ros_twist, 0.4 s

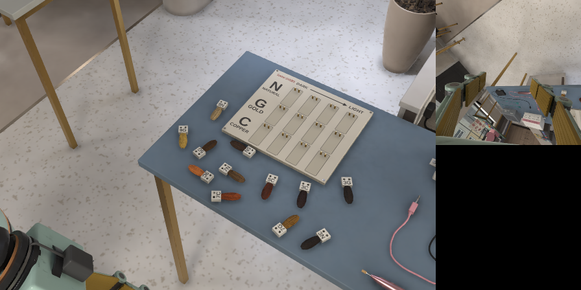R 696 68 352, 58 28 -77, -74 57 -35, 106. Camera 914 -45 1082, -38 49 -78, 81 58 -3

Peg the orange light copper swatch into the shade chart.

twist: {linear: {x: -0.055, y: 0.108, z: -0.054}, angular: {x: -0.11, y: 0.15, z: 0.72}}
gripper: {position: 0.040}
